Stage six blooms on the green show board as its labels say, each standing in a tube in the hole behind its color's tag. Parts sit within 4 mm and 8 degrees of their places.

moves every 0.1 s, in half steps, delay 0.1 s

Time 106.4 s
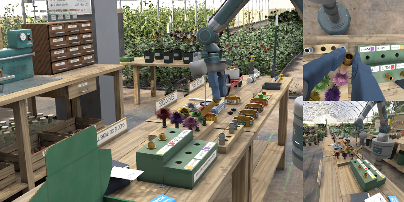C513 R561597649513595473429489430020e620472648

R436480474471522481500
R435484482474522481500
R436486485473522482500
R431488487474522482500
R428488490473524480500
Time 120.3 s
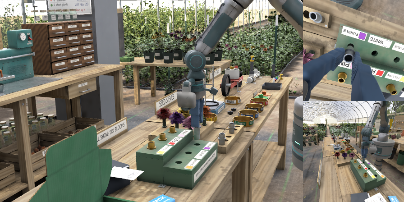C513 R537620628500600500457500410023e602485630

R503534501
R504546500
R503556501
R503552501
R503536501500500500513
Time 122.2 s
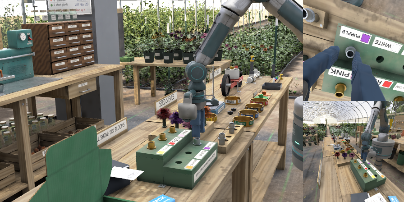C513 R539628629500600500457500410036e597490630

R561484579
R568504589
R569506591
R569506591
R571506590
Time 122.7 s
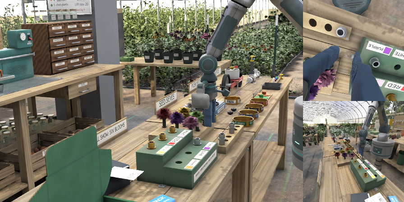C513 R555626652500600499457499410036e606482644

R570506589
R568506589
R568506589
R570506589
R567504586
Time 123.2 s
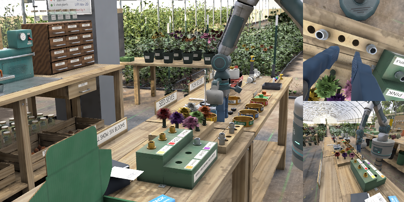C513 R573628675500600499457499410036e613479658

R564504580
R550502565
R536502543
R516500521
hold
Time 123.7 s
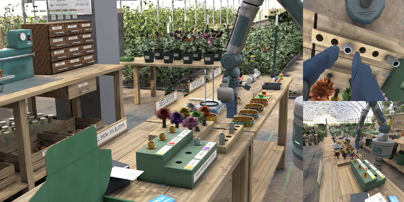C513 R583629689500600500457499410036e618479667

hold
hold
hold
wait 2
R503498496
hold
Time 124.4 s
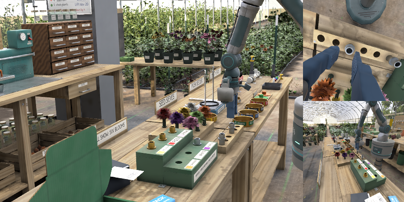C513 R583629689500600500457500410036e618479668

R503496496
R501496497
hold
hold
R501512497
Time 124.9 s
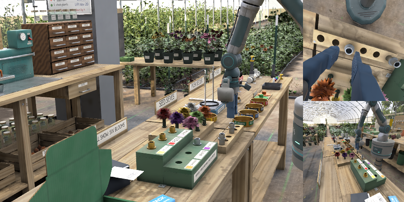C513 R584629689500600500457500410036e618479668

R501528497
R502542499
R504544498
R504536500
R504524500
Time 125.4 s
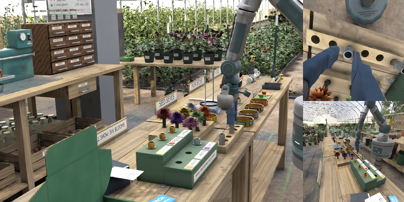C513 R584639689500600500457500410036e612486671

R503510501
hold
hold
R503498496501500502480
hold
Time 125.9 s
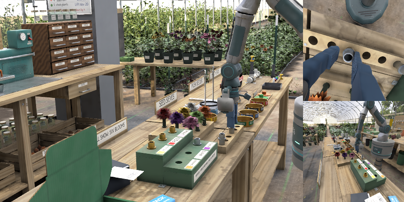C513 R584640690500600500457500410036e611487672

hold
hold
hold
hold
R502486499
R502468499
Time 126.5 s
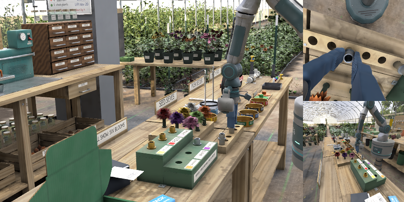C513 R584640689499600500457500410023e611487672

R502442499
R501420497
R492408488
R481404469
R465422444
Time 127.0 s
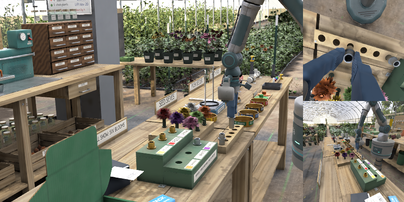C513 R583626689499600501457500410023e621477666

R447452421
R439480407
R434492403
R436498402
R438498401
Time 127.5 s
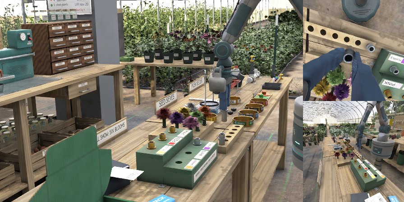C513 R570615670500600501457501410023e621472652

R438500401
R436500402
R436500402
R437500404
R437500404
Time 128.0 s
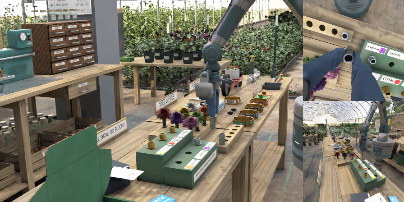C513 R554615646500600501457501410023e613476639

R435500404
R434498403
R437498404
R438500405
R440504409
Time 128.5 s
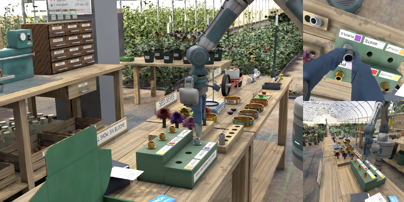C513 R538615621500600501457501410023e604483627

R449510424
R468520451
R485520478
R497512495
hold
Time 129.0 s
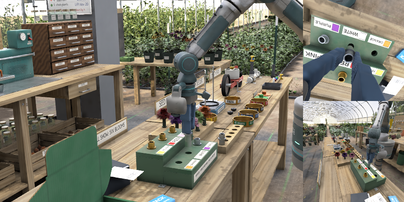C513 R526618605500600501457500410023e597491618

hold
hold
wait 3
R502496504
hold
hold
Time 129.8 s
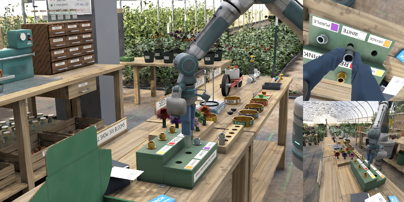C513 R526619605499600500457500410023e597492618

R504498503
hold
R503500501
R503512501
R504526500
R504534500
R503534501
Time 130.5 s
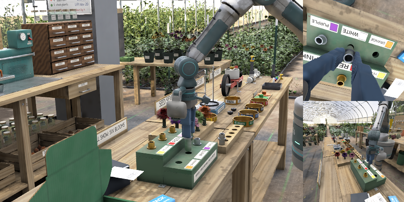C513 R527624605499600500457500410023e595494618

R503546501
R504556503
R504552503
R504536503500500500513
R503518501
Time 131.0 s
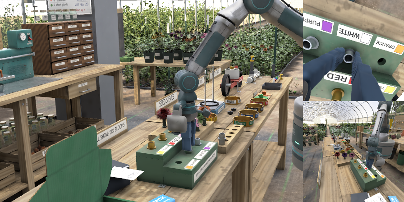C513 R527635605500600500457500410023e591500617

R500504500
hold
hold
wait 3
R503480501
R504460503
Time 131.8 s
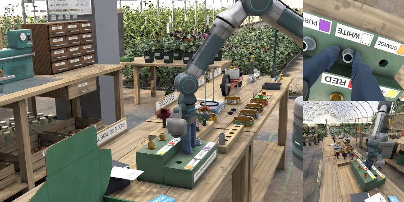C513 R527637605500600500457500410036e590501617

R512436512
R524430528
R545452554
R561484573
R570506584
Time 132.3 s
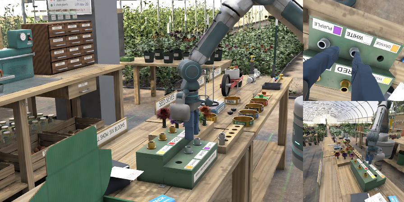C513 R533624612499600500457500410036e598490623

R570508584
R572508583
R571506582
R571506582
R571506582
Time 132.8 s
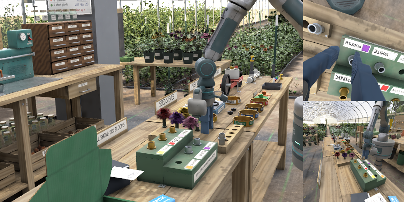C513 R548627631499600500457499410036e603484632

R569506581
R563506574
R550504556
R536502539
R517500518
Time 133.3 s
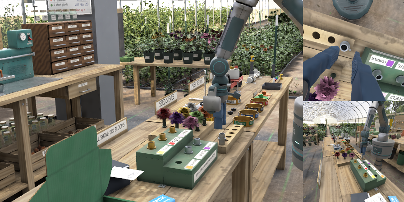C513 R564629650499600500457499410036e608480643

R507500506
R502498499
hold
hold
hold
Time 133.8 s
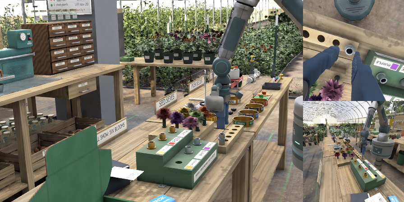C513 R566629652500600500457500410036e608480645

hold
R501498497
hold
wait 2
R502512499
R502528499
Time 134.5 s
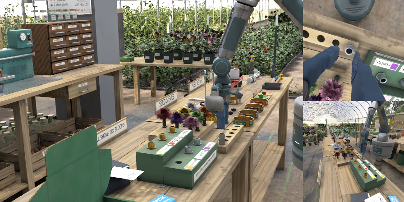C513 R566630652500600500457500410036e608480644

R502542499
R502544499
R504536500
R504524503
R504510503
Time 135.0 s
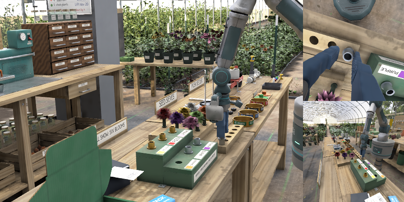C513 R566639652500600500457500410036e601486645

hold
hold
R502496499500502500480
hold
hold
hold
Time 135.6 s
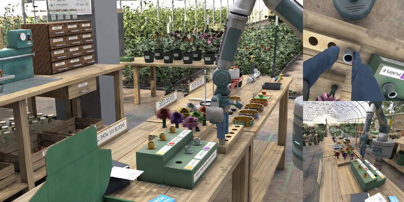C513 R566640652500600500456500410030e601487646

hold
hold
R502496499
R502480499
R502458499
R502434499
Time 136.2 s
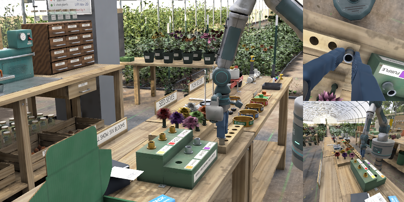C513 R566638652500600500457500410023e601487646

R498418496
R488408484
R476408465
R458432440
R445462422
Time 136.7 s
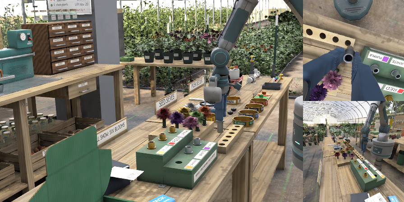C513 R563617648500600500456500410023e614475642

R437486410
R436496409
R436498409
R436498409
R436498409
